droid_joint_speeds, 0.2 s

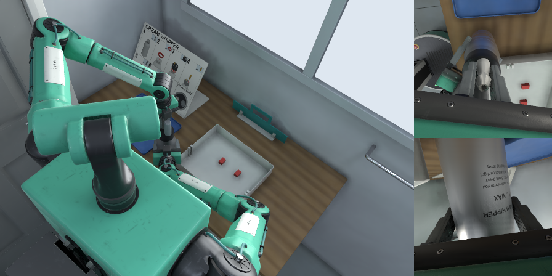R joints 46 -5 -104 75 -34 -46 98, 502 290 107, 69 66 -31, -69 72 0, 79. L joints 99 56 -124 114 83 -64 -53, 503 303 227, 0 0 -100, 93 -36 0, 20. Torso joints 816. Base. Camera -99 -277 1270, 51 31 -80, 60 -79 7

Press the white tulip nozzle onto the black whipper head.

[0.00, 0.00, 0.00, 0.00, 0.00, 0.00, 0.00, 0.37, -0.01, -0.01, 0.00, -0.01, 0.00, 0.01, 0.00, 1.00, 0.000, 0.000, 0.000, 0.00]
